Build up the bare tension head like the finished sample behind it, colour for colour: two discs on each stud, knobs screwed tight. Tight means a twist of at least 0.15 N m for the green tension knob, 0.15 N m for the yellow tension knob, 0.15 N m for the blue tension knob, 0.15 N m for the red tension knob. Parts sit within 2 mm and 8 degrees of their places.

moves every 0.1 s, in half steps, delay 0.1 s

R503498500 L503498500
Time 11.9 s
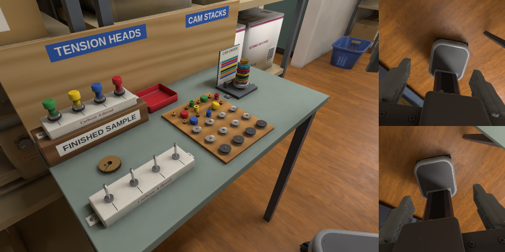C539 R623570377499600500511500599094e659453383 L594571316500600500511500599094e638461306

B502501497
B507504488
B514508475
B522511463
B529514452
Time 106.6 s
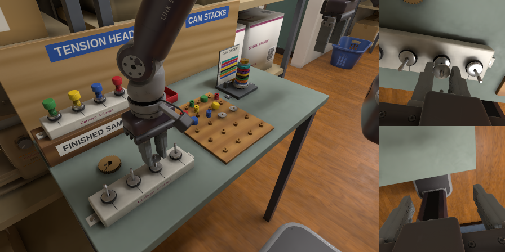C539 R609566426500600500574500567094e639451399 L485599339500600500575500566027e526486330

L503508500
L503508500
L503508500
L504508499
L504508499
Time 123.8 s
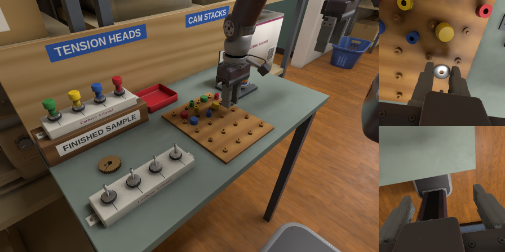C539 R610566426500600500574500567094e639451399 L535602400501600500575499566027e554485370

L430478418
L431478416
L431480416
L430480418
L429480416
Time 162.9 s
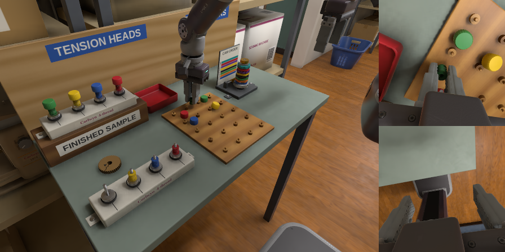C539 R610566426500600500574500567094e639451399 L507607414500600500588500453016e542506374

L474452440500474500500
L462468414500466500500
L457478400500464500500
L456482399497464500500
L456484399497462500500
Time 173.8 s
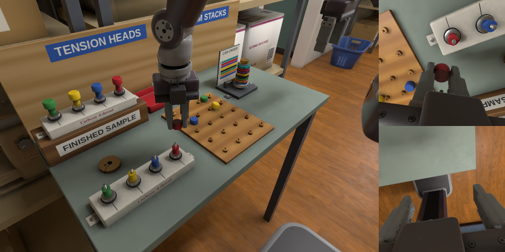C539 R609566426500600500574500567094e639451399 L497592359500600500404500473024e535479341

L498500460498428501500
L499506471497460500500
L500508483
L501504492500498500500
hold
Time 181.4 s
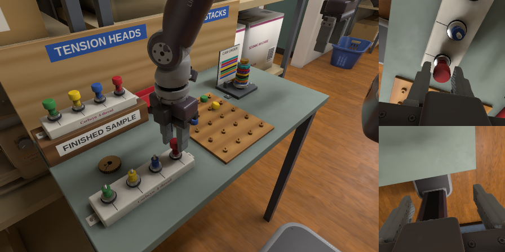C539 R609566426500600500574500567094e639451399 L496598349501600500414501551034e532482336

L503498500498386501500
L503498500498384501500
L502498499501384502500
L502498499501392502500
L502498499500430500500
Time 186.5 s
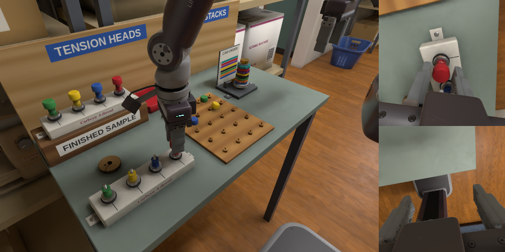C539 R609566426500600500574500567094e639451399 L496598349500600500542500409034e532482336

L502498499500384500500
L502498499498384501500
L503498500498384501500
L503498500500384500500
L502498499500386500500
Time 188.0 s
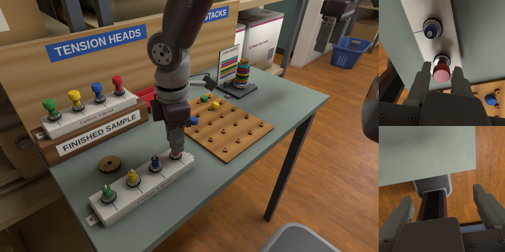C539 R609566426500600500574500567094e639451399 L496598349500600500460501592034e532482336

L502498499501384502500
L503498500500384500500
L503498500498386501500
Re502500499 L503498500498386501500e495496504
L503496500500384500500
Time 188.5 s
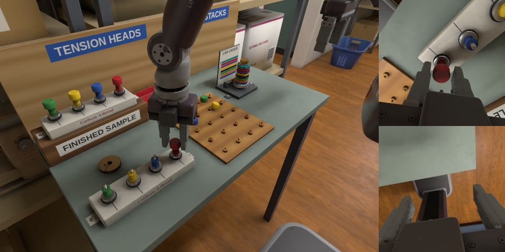C539 R609566426500600500574500567094e639451399 L496598349500600500401500513034e532482336

L503498498500384500500
L503498498500392500500
L502498499498430501500
hold
L503498500500496500500
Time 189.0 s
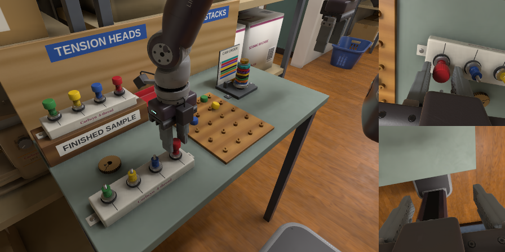C539 R609566426500600500574500567094e639451399 L496598349500600500430500429034e531482336

L503498500500500500486
hold
hold
hold
L502498499501508502495
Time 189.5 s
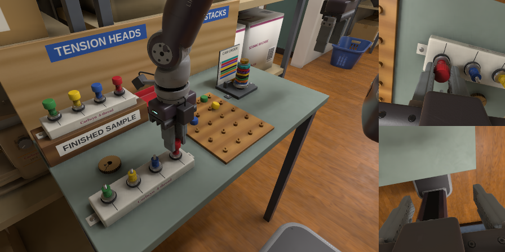C539 R609566426500600500574500567094e639451399 L496598349500600500431500428025e531482337

L502498499501546502500
L502498499500588500500
L502498499500612500500
L503498500500616500500
L503498500502616499500
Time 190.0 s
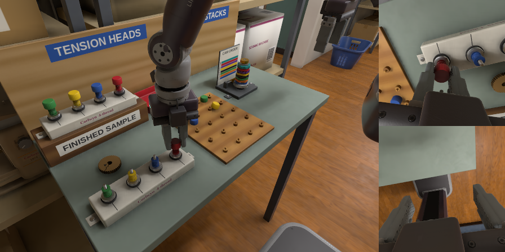C539 R609566426500600500574500567094e639451399 L496598349500600500402500482025e532482337

L503498500502616499500
L502498499500614500500
L502498499500614500500
L502498499500616500500
L502498499500616500500
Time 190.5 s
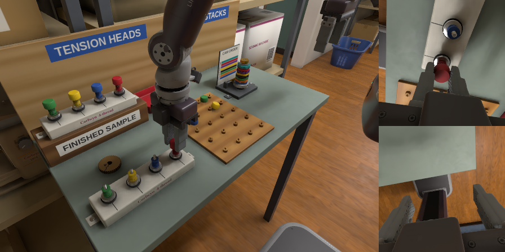C539 R609566426500600500574500567094e639451399 L496598349500600500434500575025e532482337

L502498499500616500500
L503498500502616499500
L503498500502616499500
L502498499500616500500
L502498499500616500500
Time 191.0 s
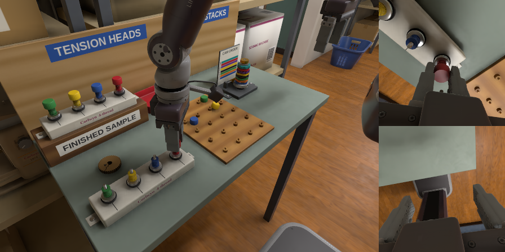C539 R609566426500600500574500567094e639451399 L496598349500600500532500595025e532482336

L502498499500616500500
L502498499500616500500
L502498499500616500500
L503498500502616499500
L503498500502616499500
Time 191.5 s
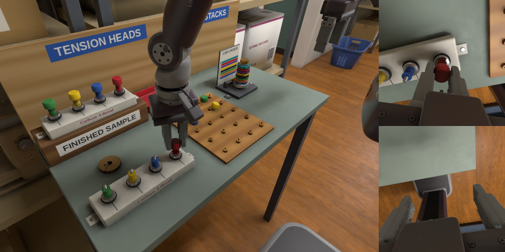C539 R609566426500600500574500567094e639451399 L496598349500600499598500521025e532482337

L502498499502616499500
L502498499500616500500
L502498499500616500500
L502498499500614500500
L502498499502614499500
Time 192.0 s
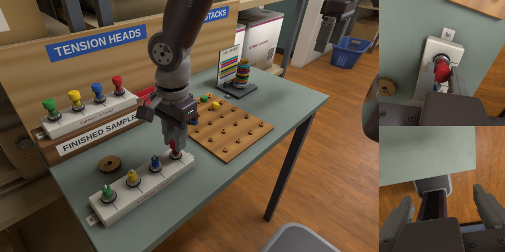C539 R609566426500600500574500567094e639451399 L496598349500600500567500426024e532482337

L502498499502608499500
L502498499500570500500
L502498499501528502500
hold
L502498499500500500500
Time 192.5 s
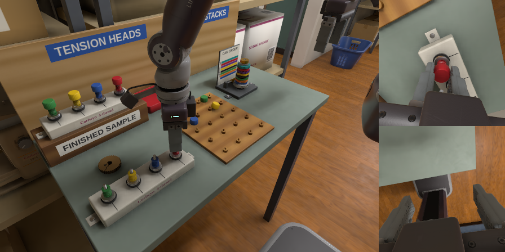C539 R609566426500600500574500567094e639451399 L496598349500600500512500401024e531482336

hold
hold
L503498500500500500510
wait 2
L502498499
L502498499500492500500
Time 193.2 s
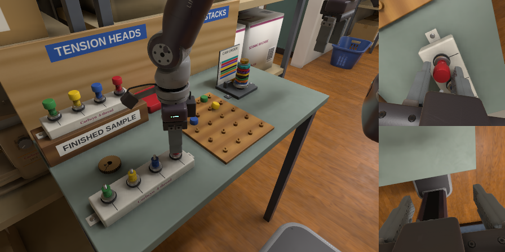C539 R609566426500600500574500567094e639451399 L496598349500600500512500401034e532482336

L502498499498456501500
L502498499498418501500
L503498500500396500500
L503498500500392500500
L503498498498392501500
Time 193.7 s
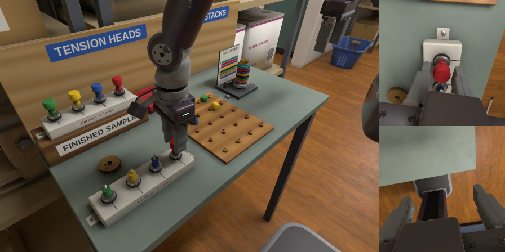C539 R609566426500600500574500567094e639451399 L496598349500600500565500424034e531482336

L503498498498392501500
L503498500500392500500
L503498500500392500500
L502498499500390500500
L502498499500392500500
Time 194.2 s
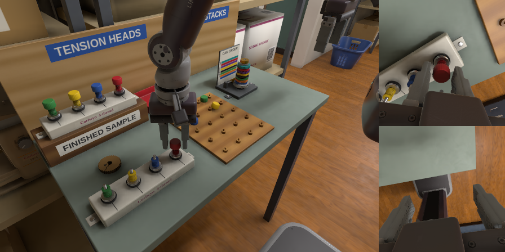C539 R609566426500600500574500567094e639451399 L496598349500600500599500510034e532482336

L503498500498392501500
L503498500498392501500
L503496500500392500500
L502498499500392500500
L502498499500392500500
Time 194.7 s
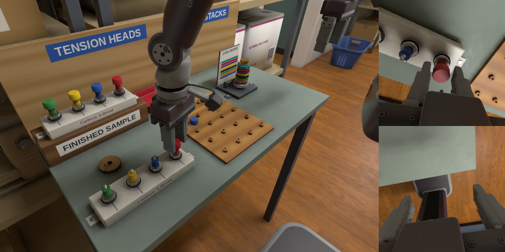C539 R609566426500600500574500567094e639451399 L496598349500600500547500588034e532482337

L502498499500390500500
L502498499500392500500
L503498500498392501500
L504498499498392501500
L504498499500398500500
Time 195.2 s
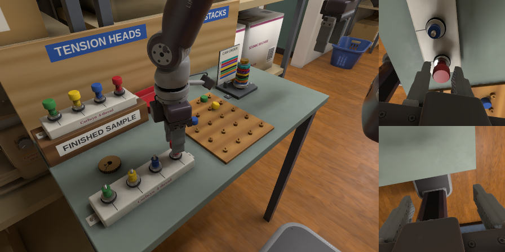C539 R609566426500600500574500567094e639451399 L496598349500600499453501588034e532482337

L502498499500434500500
hold
hold
L503498500501500502486
hold
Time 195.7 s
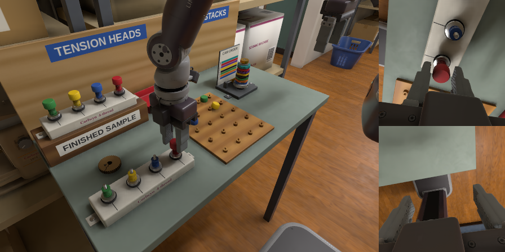C539 R609566426500600500574500567094e639451399 L496598349501600500423501564032e532482336

hold
hold
L503498500500508500490
L503498500500542500490
L503498500500578500490
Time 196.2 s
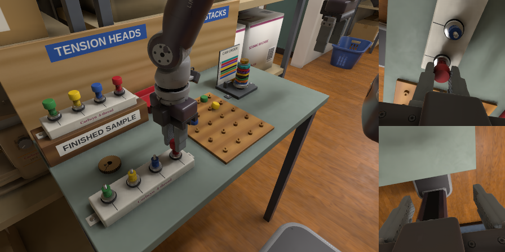C539 R609566426500600500574500567094e639451399 L496598349500600500426500568025e532482336

L503498500500598500500
L503498500500602500500
L503498500500602500500
L503498500502602499500
L503498500502602499500
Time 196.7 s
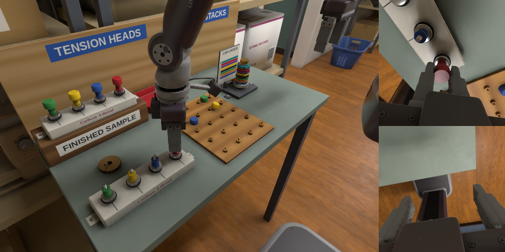C539 R609566425500600500574500567094e639451399 L496598349500600500505500600025e532482337

L502498499500602500500
L502498499500602500500
L502498499502602499500
L503498500502602499500
L503498500502598499500
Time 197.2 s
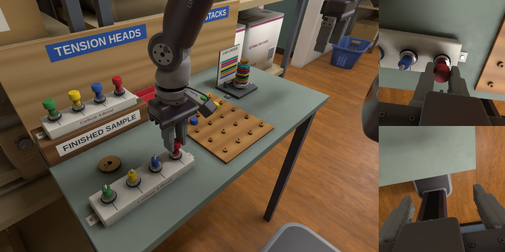C539 R610566426500600500574500567094e639451399 L496598349500600500582500557025e532482337

L502498499502580499500
L502498499502560499500
L502498499500548500500
L502498499500546500500
L502498499500548500500
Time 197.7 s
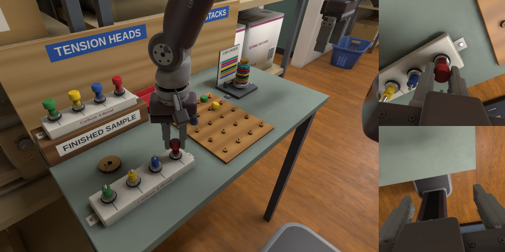C539 R609566426500600500574500567094e639451399 L496598349500600500600500499025e532482337

L502498499500548500500
L502498499502546499500
L502498499502546499500
L502498499500548500500
L503498500500546500500
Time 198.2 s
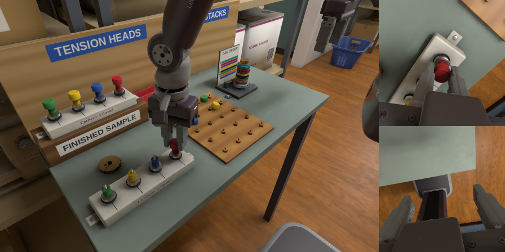C539 R609566426500600500574500567094e639451399 L496598349500600500591500458024e532482336

L503498500500534500500
L503498500500492500500
hold
hold
hold
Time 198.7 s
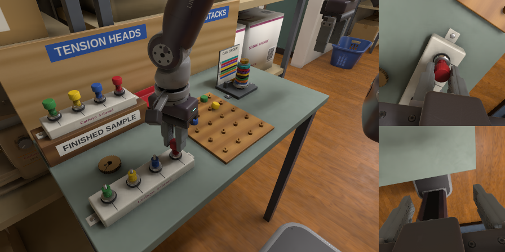C539 R609566426500600500574500567094e639451399 L496598349500600500587500450024e532482336

hold
L502498499500498500511
hold
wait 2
L503494500
L503482500
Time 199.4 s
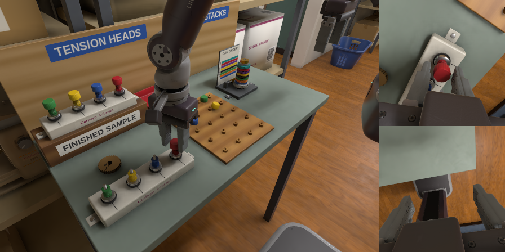C539 R609566426500600500574500567094e639451399 L496598349500600500587500451035e532482336

L505470504500494500500
L507464517500472500503
L512466533500446500500
L518480551500420500500
L520494562500404500500
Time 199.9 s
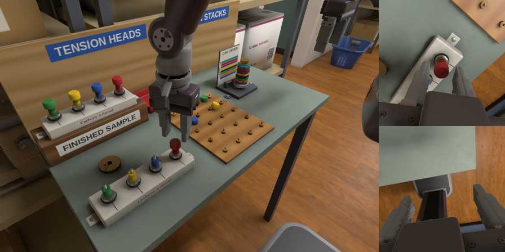C539 R609566425500600500574500567094e639451399 L497592352500600500595500469038e535478338

L521506566500396500500
L521512566500394500500
L522516563501392502500
L523518562501392502500
L522518563501394502500
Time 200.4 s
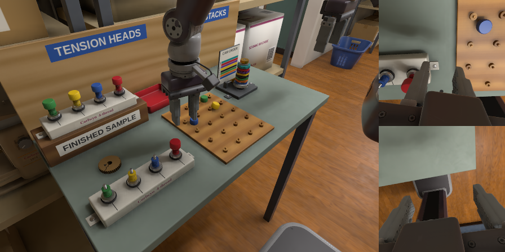C539 R609566426500600500574500567094e639451399 L502593369500600500583500556038e538480348

L520520562500394500500
L519522563502394499500
L519524560503398500500
L517524550501412502500
L513524535501432502500
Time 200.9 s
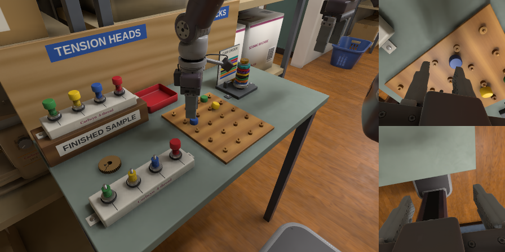C539 R609566426500600500574500567094e639451399 L507599385500600499504501600038e540487358

L510522520503462500500
L504518509
hold
hold
L502498499500500500500
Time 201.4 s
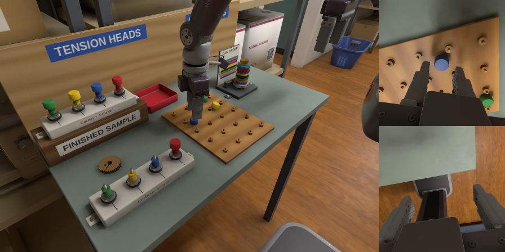C539 R610566426500600500574500567094e639451399 L508605391500600500472500596038e540492362

hold
hold
L502514499
L500530497
L500532497
L500524497
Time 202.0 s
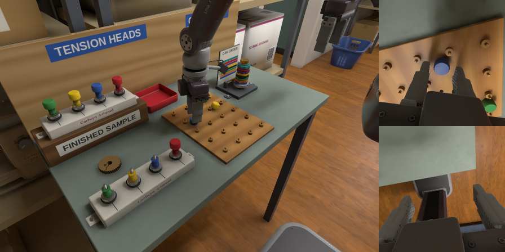C539 R610566426500600500574500567094e639451399 L508609391500600500472500596038e539494363

L502516499
L502510499500500500484
hold
hold
hold
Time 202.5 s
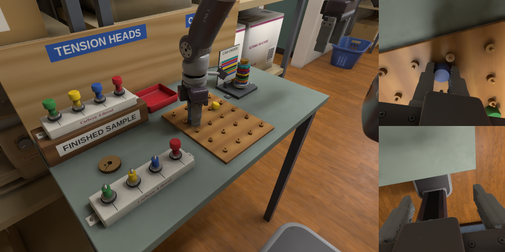C539 R610566426500600500574500567094e639451399 L508612391500600500472500596025e538498364

L502496499500500500494
L502484499
L500468497500496500500
L496448488500472500500
L490436473500442500500
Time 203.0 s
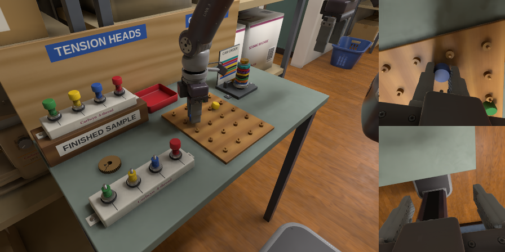C539 R609566426500600500574500567094e639451399 L508608390500600500469500595024e539496363

L477440445500412500500
L467450420500394500500
L460456405498384501500
L458460402497382500500
L457468400497382500500
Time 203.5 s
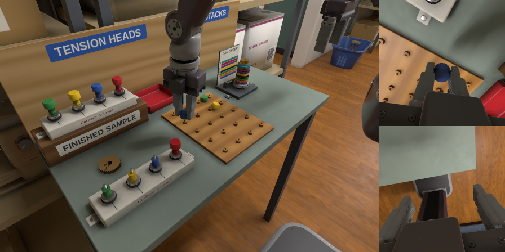C539 R609566426500600500574500567094e639451399 L500594373500600501408500538024e537483351

L457474400498382501500
L457484397498384501500
L457494397498386501500
L461500410498400501500
L467504428498422501500
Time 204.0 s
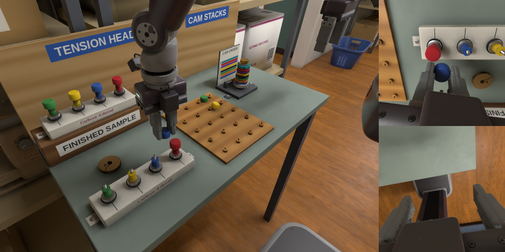C539 R609566426500600500574500567094e639451399 L489590347500600501420500440024e532479335

L480512453498456501500
L492518476
L499514491
L500506497500500500500
hold
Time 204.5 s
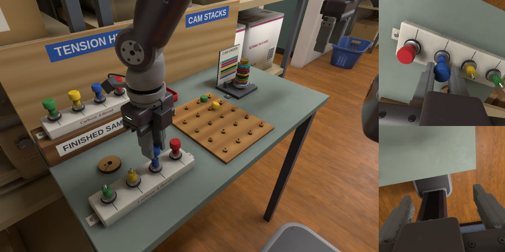C539 R609566426500600500574500567094e639451399 L485593339500600500439500421024e529482329

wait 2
L503498500
L503500500
L503504500
L503508500
L503510500
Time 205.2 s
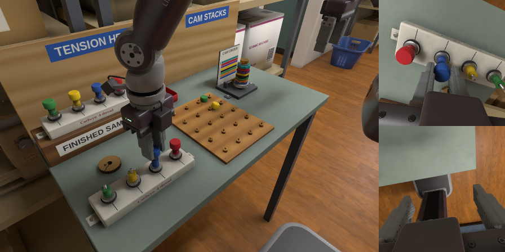C539 R609566426500600500574500567094e639451399 L485594339500600500439500421024e528483329

L503510500
L502508499
L502508499
hold
L503500500
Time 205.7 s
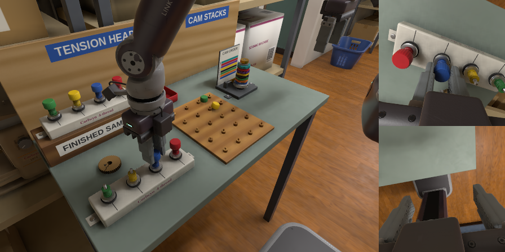C539 R609566426500600500574500567094e639451399 L485597339500600500439500421024e527485330

hold
hold
L503500500498546501500
L503500500498592501500
L503500500500614500500
L502500499502616499500
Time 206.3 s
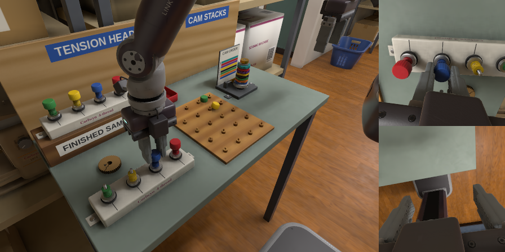C539 R609566426500600500574500567094e639451399 L485597339500600499413500451024e527485330

L502500499502618499500
L502500499500618500500
L502500499500618500500
L502500499500616500500
L502500499500616500500
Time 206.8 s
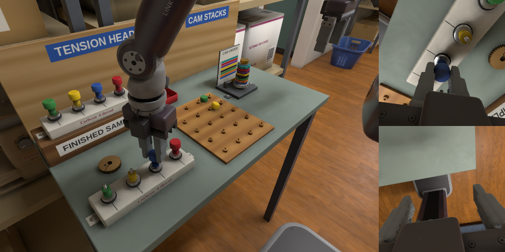C539 R610566426500600500574500567094e639451399 L485597339500600500414500551024e527485330

L500500500500618500500
L500500500500618500500
L500500500500616500500
L500500500500616500500
L500500500500618500500
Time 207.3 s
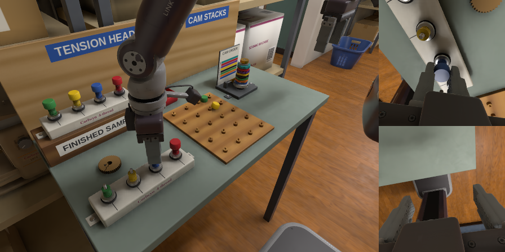C539 R610566425500600500574500567094e639451399 L485597339500600500499500600024e527485330

L500500500500618500500
L500500500500618500500
L501500502500616500500
L501500502500616500500
L501500502500618500500
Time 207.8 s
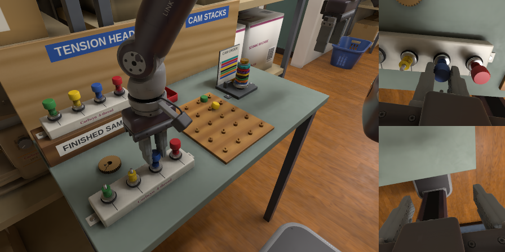C539 R609566425500600500574500567094e639451399 L485597338500600500586500552024e527485330

L501500502500618500500
L501500502500618500500
L501500502500616500500
L501500502499616498500
L501500502499618498500
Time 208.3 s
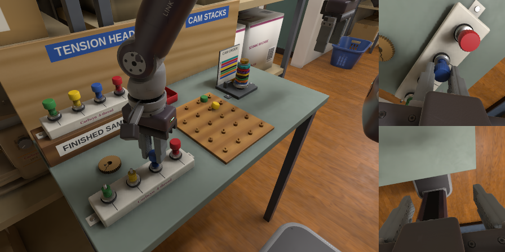C539 R609566425500600500574500567094e639451399 L485597338499600500588501453024e527485330

L502500503500618500500
L504500502502610499500
L503500500502570499500
L503500500500530500500
hold
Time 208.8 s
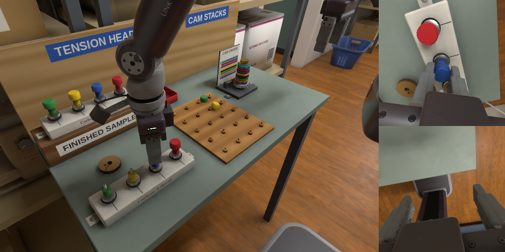C539 R609566426500600500574500567094e639451399 L485597339500600500525500403024e527486330

hold
L503500500500500500510
hold
hold
hold
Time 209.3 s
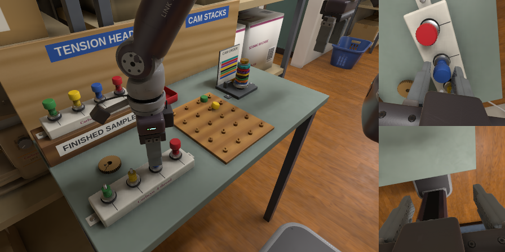C539 R609566426500600500574500567094e639451399 L485598339500600499523499403034e527486330

L504496499501492502500
L503496500501454502500
L503498500500412500500
L503498500500390500500
L503498500500384500500
